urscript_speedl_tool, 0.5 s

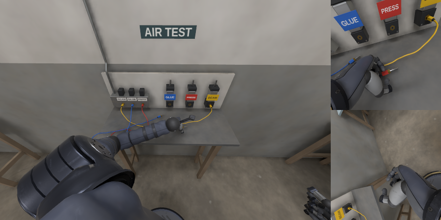R 482 458 99, -17 25 95, 56 82 -12, 13, tips 18 27 107, 18 67 107, 6 43 75, -10 40 66, -21 39 59. L 110 593 472, 38 93 4, 13 -1 -99, 13, tips 17 -27 106, 17 -67 107, 6 -44 74, -10 -40 66, -21 -39 60. Base. Head 39 42. Camera 605, 0 67 74, 100 0 0

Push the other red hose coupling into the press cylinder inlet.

speedl(in_tool([0.000, 0.000, 0.000, 0.00, 0.00, 0.00]), a=5) # right
rq_move(219) # right
set_thumb([0.000, 0.000, 0.000]) # right
set_index([0.000, 0.000, 0.000]) # right
set_middle([0.000, 0.000, 0.000]) # right
set_ring([0.000, 0.000, 0.000]) # right
set_little([0.000, 0.000, 0.000]) # right
speedl(in_tool([-0.010, -0.019, 0.028, 0.00, 0.00, 0.00]), a=5) # left
rq_move(221) # left
set_thumb([0.000, 0.000, 0.000]) # left
set_index([0.000, 0.000, 0.000]) # left
set_middle([0.000, 0.000, 0.000]) # left
set_ring([0.000, 0.000, 0.000]) # left
set_little([0.000, 0.000, 0.000]) # left
set_base([0.000, 0.000, 0.000])
set_head([0.00, 0.00])
